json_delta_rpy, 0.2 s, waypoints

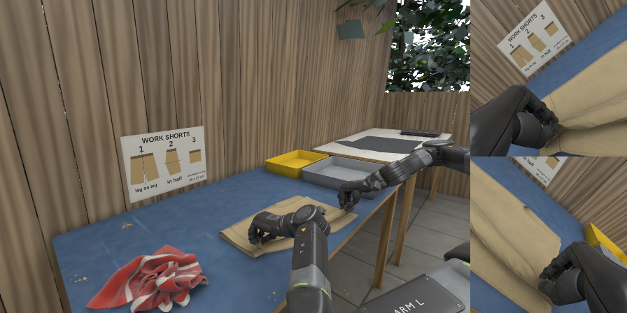R 458 -183 48, 21 0 -98, 98 1 21, 0, tips 17 37 124, 22 52 126, 5 49 126, -12 47 122, -28 49 109. L 562 200 42, 41 0 -91, -91 0 -41, 0, tips 16 -38 124, 22 -51 126, 5 -49 127, -12 -47 121, -28 -49 109. Base. Camera 136 697 491, 71 -66 -26, -68 -73 -3

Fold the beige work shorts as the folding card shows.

{"right": {"position": {"x": 7.9, "y": 0.1, "z": 14.9}, "rotation": {"roll": 0.5, "pitch": 0.1, "yaw": 0.0}, "thumb": {"thumb_x": 3.8, "thumb_y": 38.3, "thumb_z": -21.4}, "index": {"index_x": -3.1, "index_y": -23.8, "index_z": -12.2}, "middle": {"middle_x": 0.4, "middle_y": -12.5, "middle_z": -7.5}, "ring": {"ring_x": 0.0, "ring_y": 0.4, "ring_z": 0.0}, "little": {"little_x": 0.4, "little_y": 0.3, "little_z": -0.3}}, "left": {"position": {"x": 3.8, "y": -0.1, "z": 9.7}, "rotation": {"roll": 0.0, "pitch": 0.6, "yaw": 0.0}, "thumb": {"thumb_x": 4.4, "thumb_y": -38.2, "thumb_z": -21.3}, "index": {"index_x": -4.3, "index_y": 24.3, "index_z": -11.9}, "middle": {"middle_x": -0.3, "middle_y": 13.4, "middle_z": -7.6}, "ring": {"ring_x": 0.1, "ring_y": -0.3, "ring_z": 0.4}, "little": {"little_x": 0.1, "little_y": 0.0, "little_z": 0.0}}, "base": {"forward": -0.1, "left": 0.0, "turn_left": 0.0}}
